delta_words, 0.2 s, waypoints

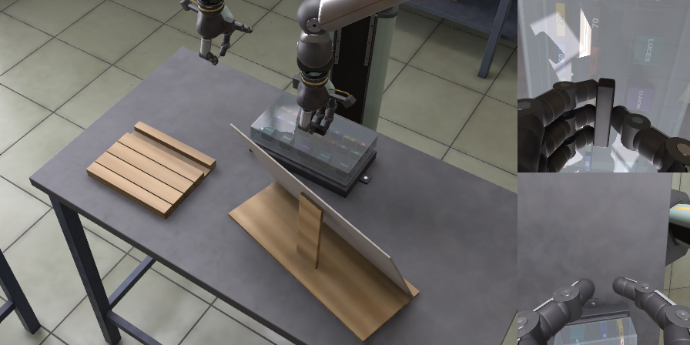R -108 1044 1288, 5 100 8, 56 -10 82, 15, tips 0 -17 145, 23 102 129, 0 15 146, -23 103 129. L 120 1110 1111, 5 100 5, -55 7 -83, 8, tips 0 13 144, 23 -12 146, 0 -13 146, -23 -13 146. Base. Camera 2075, -1 76 66, 100 1 0

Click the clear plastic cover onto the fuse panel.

R right 0 tipaway 0 close 1t500500500i500500500m500500500r500499501 L right 2 close 8t500475487i500513494m500513494r500515494 B500500500
